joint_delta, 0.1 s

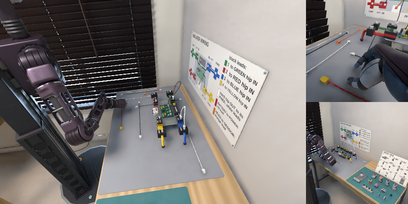R joints 0 34 -52 116 -26 -51 108, 387 -44 55, 32 52 -79, 92 -38 12, 14, tips 13 21 104, 12 58 105, 5 37 62, -8 34 55, -18 33 50. Torso joints 714. Base. Camera 133 -836 646, 43 67 -60, 81 -59 -8

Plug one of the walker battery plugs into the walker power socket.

R482447508465485520547500t500500500i500500500m500499499r500499499l501500499
